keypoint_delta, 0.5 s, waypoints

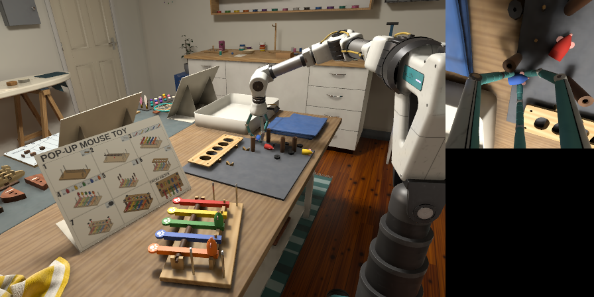R 154 586 1307, 3 99 17, -76 13 -64, 27, tips 0 -21 199, 17 9 199, -17 11 199. Base. Camera 612, -2 44 90, 100 4 0

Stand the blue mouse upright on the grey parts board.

R499433498490503487513499506t500504499i496498499m505497499 B500500500
